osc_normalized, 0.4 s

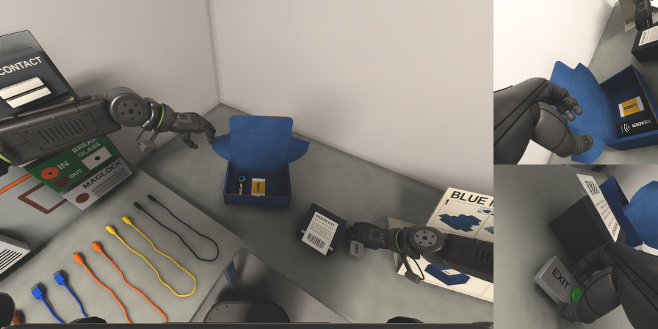R 336 -364 24, 18 -10 -98, 45 89 0, 34, tips 13 14 105, 18 61 105, 3 61 105, -10 57 102, -23 57 92. L 521 124 293, 20 -12 -97, -32 93 -18, 29, tips 12 -18 104, 18 -60 105, 3 -60 105, -11 -61 102, -23 -63 92. Base. Head 0 50. Camera 131 -1 667, 64 0 -77, 0 -100 0

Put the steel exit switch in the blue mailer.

[0.144, 0.110, 0.442, 0.000, 0.000, 0.000, 0.54, 0.006, 0.033, -0.013, -0.005, -0.027, -0.004, 0.005, -0.021, 0.002, 0.000, -0.012, -0.005, 0.000, -0.007, 0.000, -0.003, 0.000, 0.001, 0.000, 0.000, 0.000, 0.27, 0.000, 0.000, 0.000, 0.000, 0.000, 0.000, 0.000, 0.000, 0.000, 0.000, 0.000, 0.000, 0.000, 0.000, 0.000, 0.000, 0.000, 0.000, 0.000, 0.000]
